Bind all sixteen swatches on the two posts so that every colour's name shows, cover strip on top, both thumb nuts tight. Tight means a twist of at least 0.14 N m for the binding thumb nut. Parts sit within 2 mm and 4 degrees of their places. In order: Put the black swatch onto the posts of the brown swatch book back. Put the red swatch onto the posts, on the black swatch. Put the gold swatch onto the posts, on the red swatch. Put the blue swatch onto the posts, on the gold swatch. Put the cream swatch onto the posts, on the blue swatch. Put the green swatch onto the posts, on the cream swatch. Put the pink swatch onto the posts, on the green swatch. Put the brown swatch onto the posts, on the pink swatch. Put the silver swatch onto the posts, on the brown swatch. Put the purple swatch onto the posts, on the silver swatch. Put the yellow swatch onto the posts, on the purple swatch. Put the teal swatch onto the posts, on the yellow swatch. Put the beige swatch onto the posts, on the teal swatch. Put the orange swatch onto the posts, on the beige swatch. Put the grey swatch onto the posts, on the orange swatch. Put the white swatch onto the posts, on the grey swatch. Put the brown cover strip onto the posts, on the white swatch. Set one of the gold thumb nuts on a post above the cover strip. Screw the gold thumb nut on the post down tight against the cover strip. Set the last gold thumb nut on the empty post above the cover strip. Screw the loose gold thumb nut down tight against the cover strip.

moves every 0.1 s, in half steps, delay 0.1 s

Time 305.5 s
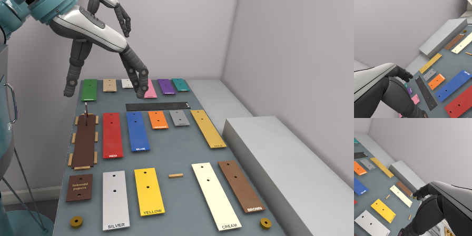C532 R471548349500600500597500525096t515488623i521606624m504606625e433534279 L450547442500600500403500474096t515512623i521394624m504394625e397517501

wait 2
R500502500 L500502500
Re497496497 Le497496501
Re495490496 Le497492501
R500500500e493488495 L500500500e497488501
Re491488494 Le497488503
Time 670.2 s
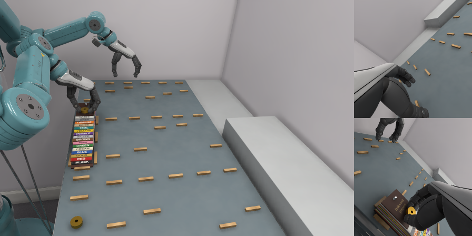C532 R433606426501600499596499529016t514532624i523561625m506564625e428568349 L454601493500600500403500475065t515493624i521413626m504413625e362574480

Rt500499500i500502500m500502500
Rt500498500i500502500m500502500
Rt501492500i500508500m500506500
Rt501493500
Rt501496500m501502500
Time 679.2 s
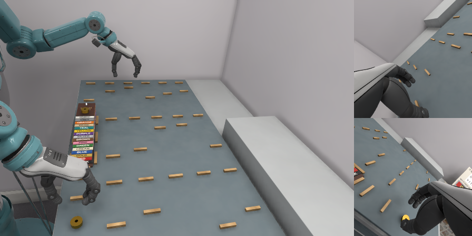C532 R454608337500600499598500519039t515520624i524573625m507574625e424541263 L454601493500600499403500475065t515493624i521413626m504413625e362574480

R505522481500502500500
R501516492
hold
R500500500
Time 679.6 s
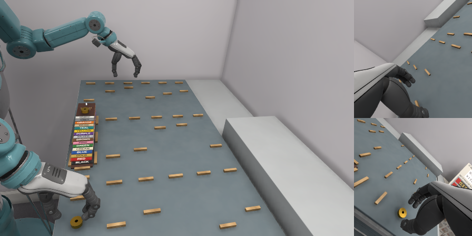C532 R455612332500600499598501518039t515520624i524573625m507574625e421538260 L454601493500600500403500475065t515493624i521413626m504413625e363574480

hold
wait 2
R503512503
R506524507501498498500
R506528507
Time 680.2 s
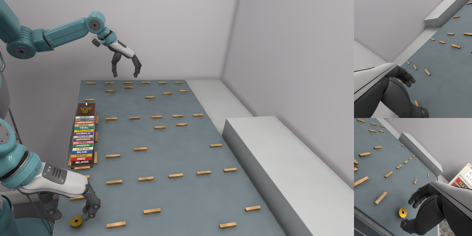C532 R455613333500600499598500518039t515520624i524573625m507574625e421539260 L454601493500600500403500475065t515493624i521413626m504413625e363574480

R504526506
R501524503
R500520500
R500512500
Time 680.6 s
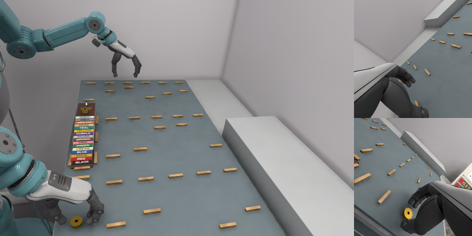C532 R456618334500600500598500519039t515520624i524573625m507574625e421542262 L454601493500600500403500475065t515493624i521413626m504413625e363574480

hold
hold
Rt500503500i500498500m500498500
Rt500509500i500492500m500492500
Rt500503500i500497500m500497500
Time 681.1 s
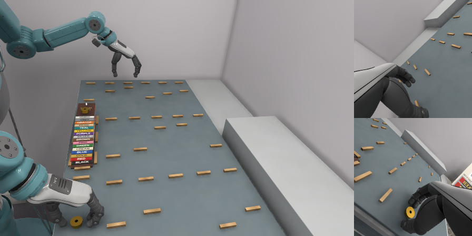C532 R456620334500600500598500519036t515521624i524572625m507573625e421543262 L454601493500600500403500475065t515493624i521413626m504413625e363574480

Rt500505499i500498499m500498499
Rt500509498i499497499m499497499
Rt501510498i499495499m499495499
hold
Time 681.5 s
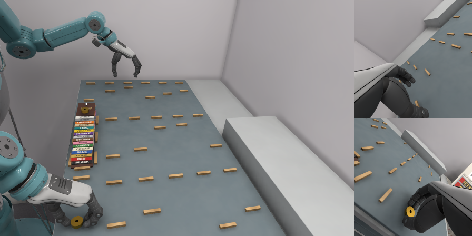C532 R456620334500600500598500519022t515530623i523567624m506567624e421543262 L454601493500600500403500475065t515493624i521413626m504413625e363574480

Ri500497500
Rt500505499m500498499
Rm500497499
Ri500497499
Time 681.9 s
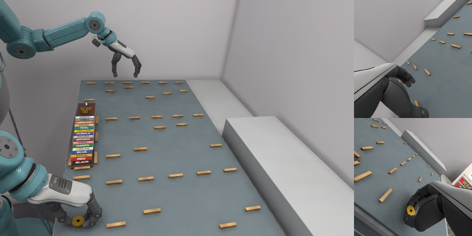C532 R456620334500600500598500519018t516532623i523565625m506566624e421543262 L454601493500600500403500475065t515493624i521413626m504413625e363574480

Rt500506499i500496499
hold
Rm500497500
Rm500496500
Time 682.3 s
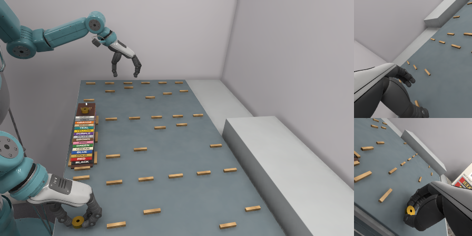C532 R456620334500600500598500519018t515532623i524564625m506565624e421543262 L454601493500600500403500475065t515493624i521413626m504413625e363574480

R500498500t501507498 L499500502
R500484500i499496499 L496500511
R499466502500498500500 L490500524
R497448512500494500500 L487498540
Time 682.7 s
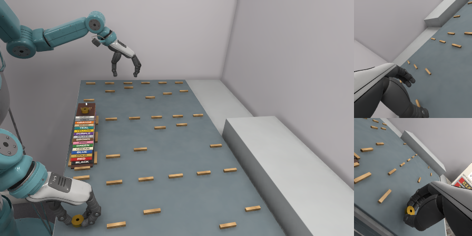C532 R456618334500600500598500519017t515532623i524564625m506565625e421542262 L454601495500600500403500475065t515493624i521413626m504413625e362574480

R495440524500486500500 L482498551
R489452543500476500500 L478500560
R485470559500468500500e525504518 L476500566
R484484567500464500500 L478500560
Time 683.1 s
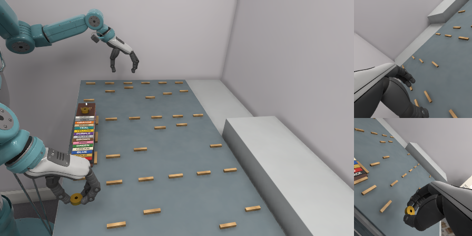C532 R454607341501600500595499532017t515532623i523564625m506565625e423539261 L450601506500600499403500475065t515493624i521413626m504413625e359571484

R484488569500462500500 L483500549
R482490568500462500500 L486500535
R482492568501462503500 L490498524
R482492568501462503500 L495500513502500501500
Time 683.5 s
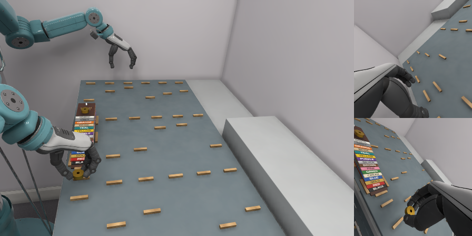C532 R451604355501600500582500557017t515532623i523564625m506565625e429543268 L446600516500600499403500475065t515493624i521413626m504413625e357568488

R484490569500462500500
R484490569500462500500
R482490568500462500500e541506548 L500500500
R482490568500462500500e542502551
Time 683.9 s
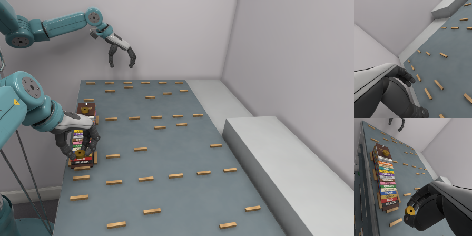C532 R447603370500600500563500578017t515532623i523564625m506565625e436547277 L446600517500600500403500475065t515493624i521413626m504413625e356567488

R484490569502462501500m500495498e539500554
R484490569502462501500e536498557
R482490568500462500500e535496559
R482490568500462500500e533492563
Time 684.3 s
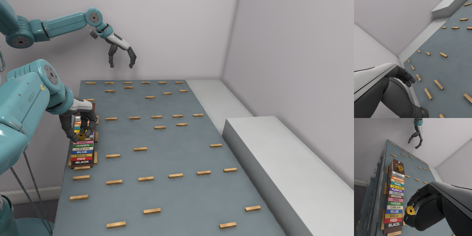C532 R443601385500600500538500592017t516532623i523564625m506565625e445547289 L446600517500600500403500475065t515493624i521413626m504413625e356568489

R484490569500462500500e533490564
R484492569500462500500e531486568
R482490568502462501500
R482490568502464501500
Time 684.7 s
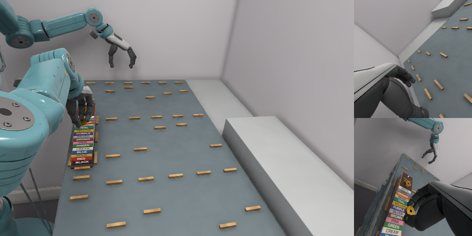C532 R439599400500600500510500599017t516532623i523564625m506565625e452545303 L446600517500600500403500475065t515493624i521413626m504413625e356568488

R482490568500464500500
R484490569500462500500
R484490569500462500500
R482490568502462501500
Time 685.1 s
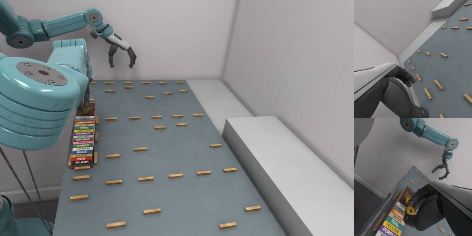C532 R436597415500600500482500598017t516532623i523564625m506565625e456541319 L446600517500600500403500475065t515493624i521413626m504413625e356568488

R482490568502462501500
R484490567500464500500
R486492563500466500500
R488496553500470500500
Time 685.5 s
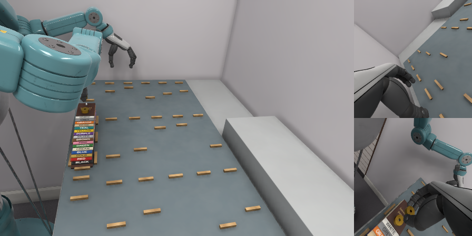C532 R432595429500600500456500590017t516532623i523564625m506565625e456538337 L446600517500600500403500475065t515493624i521413626m504413625e356568488

R488502542501474498500
R491510529503484499500
R496518516502492501500
R498516506
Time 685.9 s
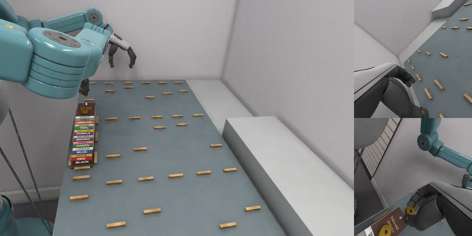C532 R430596437500600500443500582017t516532623i523564625m506565625e452538348 L446600517500600500403500475065t515493624i521413626m504413625e356568488

hold
R500500500501500498500
hold
hold
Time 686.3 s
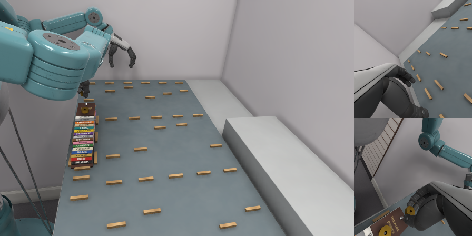C532 R430597438500600501442500581017t516532623i523564625m506565625e451540349 L446600517500600500403500475065t515493624i521413626m504413625e356568488

R503506499
R503510499
R502512501
R502510501
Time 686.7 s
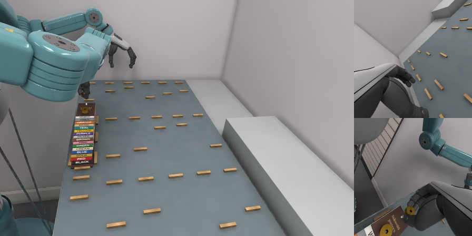C532 R430599438500600501442500581017t516532623i523564625m506565625e451540349 L446600517500600500403500475065t515493624i521413626m504413625e356568488

R502510501
R502512501
R500512500
R500510500
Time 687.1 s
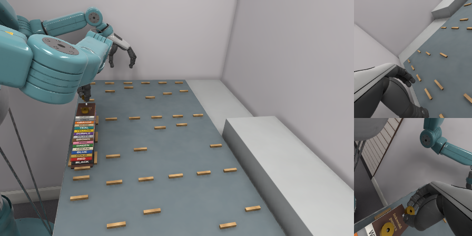C532 R430601438500600501442500581017t516532623i523564625m506565625e450542350 L446600517500600500403500475065t515493624i521413626m504413625e356568488

R500510500
R500510500e499498504
R500508500
R500506500
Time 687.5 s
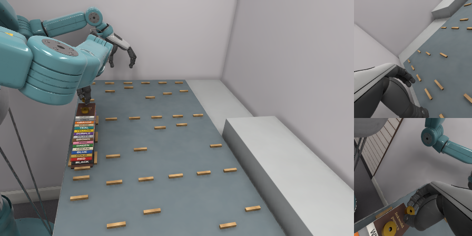C532 R430603438500600500442500581017t516532623i523564625m506565625e449542350 L446600517500600500403500475065t515493624i521413626m504413625e356568488

R500506500
R500506500e494514500
R500506500e492518499
R500504500t500509498i500498500e494514500
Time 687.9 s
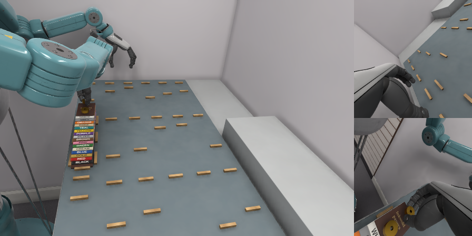C532 R430605438500600500442500581017t516531624i523563624m506564624e449543350 L446600517500600500403500475065t515493624i521413626m504413625e356567488

Re497508501
R500504500
R500500500
hold
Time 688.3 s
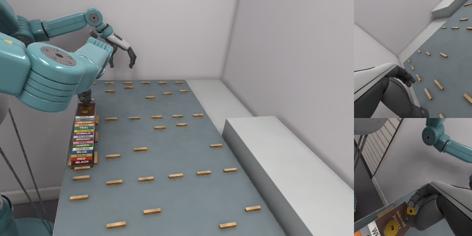C532 R431605438500600501442500581017t516532624i524564625m506564624e448545349 L446600517500600500403500475065t515493624i521413626m504413625e356568488

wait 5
Re506482507
R499500502e510472506
R499500502500506500500e509478504
R499500502500522500500e511484494
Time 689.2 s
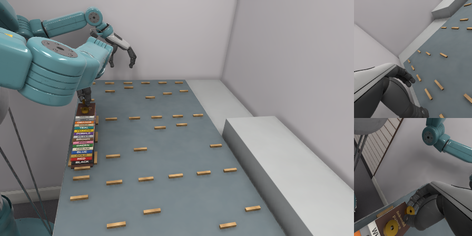C532 R431605438500600501442500581017t516532624i524564625m506564624e449542350 L446600517500600500403500475065t515493624i521413626m504413625e356567488

R500502500498540499500
R498502499498558499500
R498502499500568500500
R497502501502576501500
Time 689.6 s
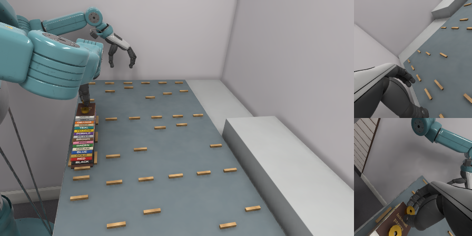C532 R430605438501600499466501594017t515532624i524564625m506564624e452539348 L446600517500600500403500475065t515493624i521413626m504413625e356567488

R497502501500586500500
R499502502500594500500
R499500504500600500500
R499500502500602500500e447552542
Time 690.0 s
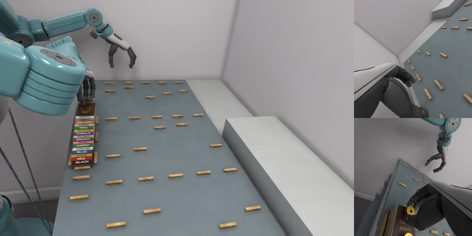C532 R430605438500600499526501597017t514532624i524563625m506565625e448547346 L446600517500600500403500475065t515493624i521413626m504413625e356567488

R499502504501604498500
R499502504501604498500e431532567
R499500502498604499500
R499502502498588499500t503509498m500496499
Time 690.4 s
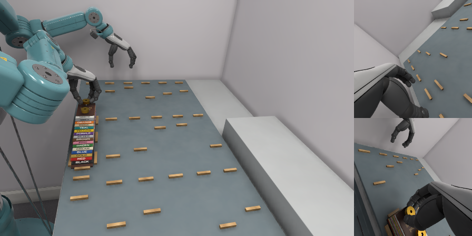C532 R430605438500600500585500553017t514532624i524563625m506565625e436556357 L446600517500600500403500475065t515493624i521413626m504413625e356568488

R497502501498548499500
R498500499t503510497i499497499
R498502499498502499500
R500502500
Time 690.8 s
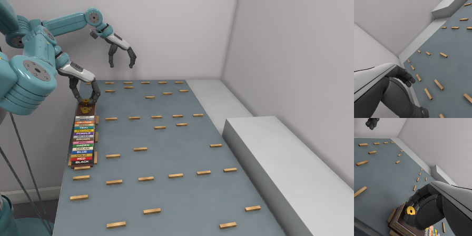C532 R430605439500600500599500515017t515532624i524563625m506565625e427558365 L446600517500600500403500475065t515493624i521413626m504413625e356567488

hold
R500500500499498502500t501505499i500498500m500496499
R500502500499494502500t500501500i500499500m500499500
R500502500500484500500t500499500i500501500m500501500
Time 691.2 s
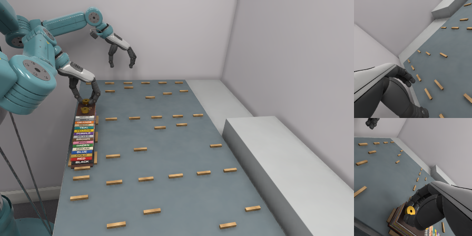C532 R430605439500600499599500515017t515532624i523564625m506565625e426558365 L446600517500600500403500475065t515493624i521413626m504413625e356567488

R500502500500462500500t500499500i500502500m500502500
R501502498499438502500t500498500i500502500m500502500e540502453
R501500498499416502500t500498500i500503500m500503500
R501500498500402500500i500502500m500502500
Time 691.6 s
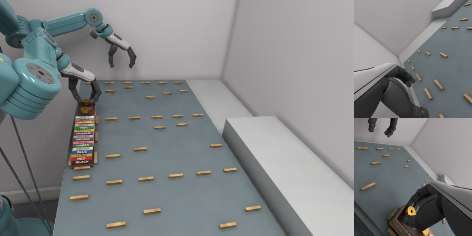C532 R430605439500600499591500541021t515530624i523566625m506567625e432558359 L446600517500600500403500475065t515493624i521413626m504413625e356567488

R501500498502396501500i500501500m500500499e550490432
R503500499501394503500t500497500m500499500
R503500499501394503500i500501500
R503500499499398502500t500497500
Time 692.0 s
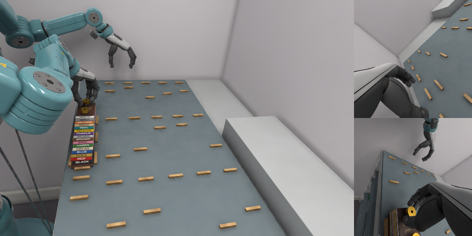C532 R430605438501600499539501592024t515528624i523567625m506568625e443555346 L446600517500600500403500475065t515493624i521413626m504413625e356568488

R502498501501408503500m500501500
R504498501501416503500
R504498501501420503500
R504498501499422502500
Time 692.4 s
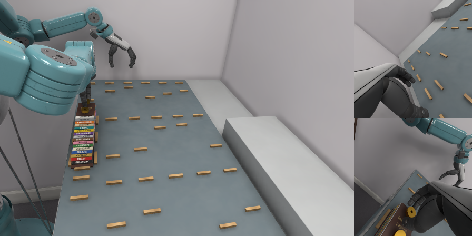C532 R430605438501600499470501596028t515525624i523568625m506569625e450544346 L446600517500600500403500475065t515493624i521413626m504413625e356568488

R501498503500418500500
R499500502500408500500
R499500502501408503500
R497498501501442503500
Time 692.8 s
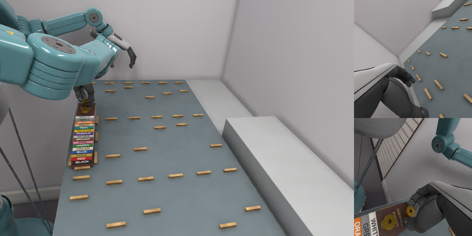C532 R431605438501600499421501561028t515525624i523568625m506569625e445543358 L446600517500600500403500475065t515493624i521413626m504413625e356568488

hold
hold
hold
hold
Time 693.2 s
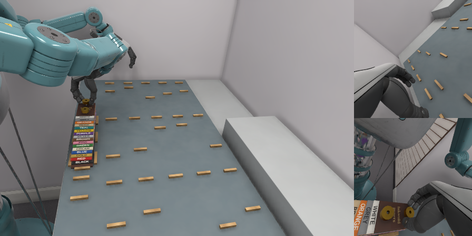C532 R430605438499600500408499539028t515525624i523568625m506569625e440541365 L446600517500600500403500475065t515493624i521413626m504413625e356568488

R500500500500498500500e505482504
R500500500e510468506
Re510466508
Re508468507
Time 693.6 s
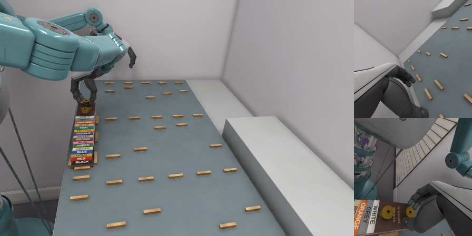C532 R430605438499600500407499538028t515525624i523568625m506569625e441538366 L446600517500600500403500475065t515493624i521413626m504413625e356567488

Re505466509
Rt500501500i500499500m500499500e505468510
R500500500500502500500t500504500i500496500m500495500
hold
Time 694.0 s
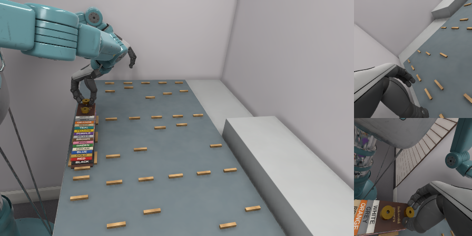C532 R430605438500600500408499538028t515525624i523568625m506569625e443531368 L446600517500600500403500475065t515493624i521413626m504413625e356568488

R501500498500502500500t500504500i500496500m500495500
R500500500500504500500t501502500i500501500m500501500
R500500500500508500500t501505498i500499499m500500499e505512487
R498500499500516500500t501507498i500498499m500499499e511516477
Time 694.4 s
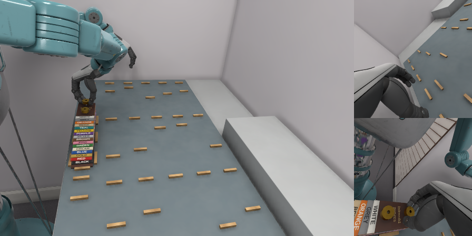C532 R430605438500600500408500540021t515528624i523564625m506564625e443530368 L446600517500600500403500475065t515493624i521413626m504413625e356568488

R498502499500536500500t501508498m500497499e525514458
R498502499500558500500m500498499e533514442
R498500499500570500500t502508498i499497499m500497499e534516436
R498500499500574500500e527514442
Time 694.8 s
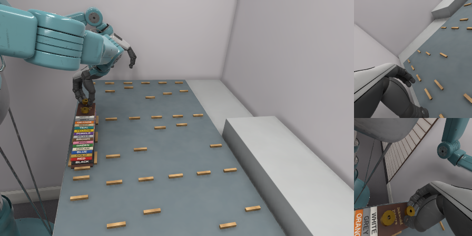C532 R431605438500600500422500562018t514530623i524564625m506563624e448533359 L446600517500600500403500475065t515493624i521413626m504413625e356567488

R498500499502574501500e518516449
R496500500502572501500i500497500e506528457
R496500500502572501500e498536467
R497500501500576500500
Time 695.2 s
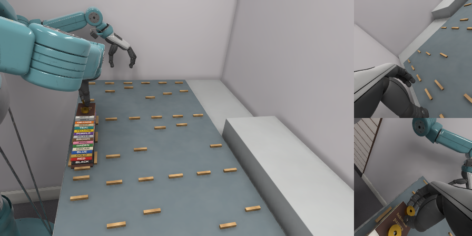C532 R430605438500600500464500593018t514530623i523563625m506563624e452537348 L446600517500600500403500475065t515493624i521413626m504413625e356567488

R497500501501586498500
R499500502501594498500t503509498i499496499
R499500502503600499500
R499500502501602498500
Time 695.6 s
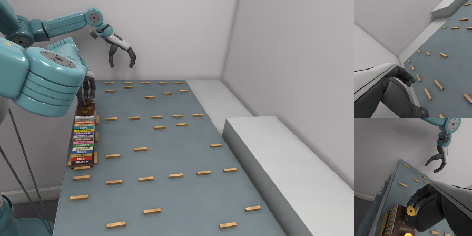C532 R430605438500600500525500597018t514530623i524563625m506563624e448547346 L446600517500600500403500475065t515493624i521413626m504413625e356567488

R499498504501602498500e439542556
R499500504499602497500
R499500502499602497500
R500498500499590497500
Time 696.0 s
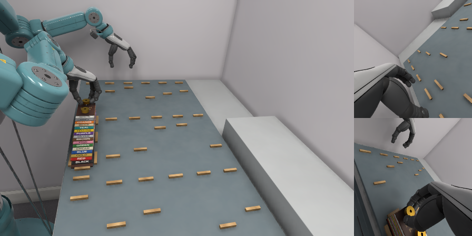C532 R430605438500600500584500554018t514530624i523563625m506563624e435557356 L446600517500600500403500475065t515493624i521413626m504413625e356567488

R500498500499552497500e461500540
R500500500498518499500
Rt503508498
Rt503505499i500498499
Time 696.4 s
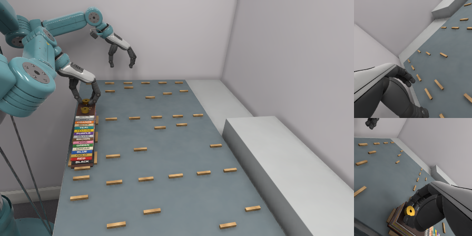C532 R430605438501600500599499515018t514530624i523563625m506563624e426559364 L446600517500600500403500475065t515493624i521413626m504413625e356567488

R500498500500498500500t502503500m500499500
R500498500500494500500t500501500i500499500
R500500500500486500500t499500500i500501500m500501500
R500500500500464500500t500499500m500502500
